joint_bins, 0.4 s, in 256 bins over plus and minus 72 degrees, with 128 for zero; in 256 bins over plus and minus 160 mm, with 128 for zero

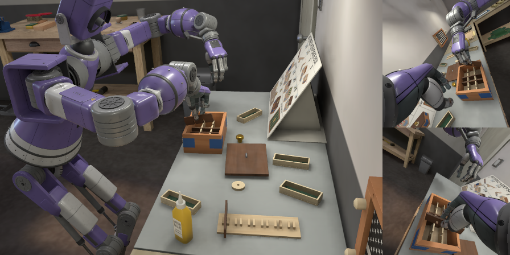R joints 117 36 -86 113 89 -52 1, 444 41 981, 1 6 -100, 22 97 6, 0, tips 16 41 124, 24 55 126, 6 55 126, -10 43 56. L joints 135 77 -98 109 121 -56 -34, 478 237 1043, 8 -15 -99, -49 86 -17, 22, tips 15 -29 124, 24 -65 125, 6 -66 125, -10 -40 66. Torso joints 397. Base. Camera 688 -1031 1507, -22 86 -46, 98 21 -6

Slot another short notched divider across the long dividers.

126 128 126 129 121 130 129 0 128 128 128 128 128 128 128 128 128 128 128 128 128 128 128 128 128 128 128 58 128 128 128 128 128 128 128 128 128 128 128 128 128 128 128 128
